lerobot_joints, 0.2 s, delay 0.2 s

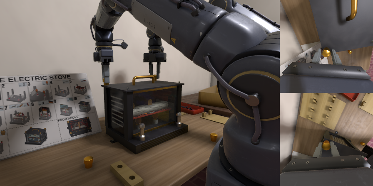R joints -24 56 -24 48 0 82 72, 623 -111 243, 0 0 -100, -89 -45 0, 26. L joints -1 52 20 49 -35 87 -89, 626 172 243, 0 0 -100, -95 30 0, 35. Torso joints 489. Base. Camera -1 492 311, 77 -62 -18, -63 -78 -1
{"right_j1.pos": -24.3, "right_j2.pos": 55.5, "right_j3.pos": -24.5, "right_j4.pos": 47.9, "right_j5.pos": -0.1, "right_j6.pos": 82.2, "right_j7.pos": 72.4, "right_grip.pos": 24, "left_j1.pos": -0.7, "left_j2.pos": 52.3, "left_j3.pos": 20.2, "left_j4.pos": 49.0, "left_j5.pos": -35.1, "left_j6.pos": 86.8, "left_j7.pos": -89.2, "left_grip.pos": 32, "t1.pos": 489.2, "forward.pos": 0.0, "left.pos": 0.0, "turn_left.pos": 0.0}

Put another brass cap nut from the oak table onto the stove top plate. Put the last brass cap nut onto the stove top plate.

{"right_j1.pos": -24.3, "right_j2.pos": 55.5, "right_j3.pos": -24.6, "right_j4.pos": 47.6, "right_j5.pos": 0.0, "right_j6.pos": 82.5, "right_j7.pos": 73.0, "right_grip.pos": 41, "left_j1.pos": -0.8, "left_j2.pos": 52.1, "left_j3.pos": 20.3, "left_j4.pos": 49.0, "left_j5.pos": -35.1, "left_j6.pos": 87.0, "left_j7.pos": -89.5, "left_grip.pos": 41, "t1.pos": 489.1, "forward.pos": 0.0, "left.pos": 0.0, "turn_left.pos": 0.0}
